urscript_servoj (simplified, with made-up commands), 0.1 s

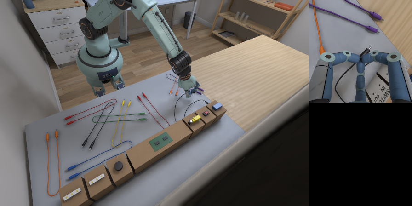R joints -22 38 84 29 34 -12, 543 321 47, 15 42 -90, 96 14 23, 5, tips 0 -11 132, 10 6 131, -8 5 133. Torso joints 207. Base. Camera 885 -189 636, -50 38 -78, 54 84 6
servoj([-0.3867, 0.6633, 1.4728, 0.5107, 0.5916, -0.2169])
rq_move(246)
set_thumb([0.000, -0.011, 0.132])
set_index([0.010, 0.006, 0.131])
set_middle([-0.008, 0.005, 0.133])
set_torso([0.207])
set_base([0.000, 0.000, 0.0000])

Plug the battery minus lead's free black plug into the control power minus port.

servoj([-0.3885, 0.6420, 1.4945, 0.5122, 0.5832, -0.2106])
rq_move(255)
set_thumb([0.000, -0.008, 0.130])
set_index([0.009, 0.006, 0.131])
set_middle([-0.004, 0.001, 0.129])
set_base([0.000, 0.000, 0.0001])
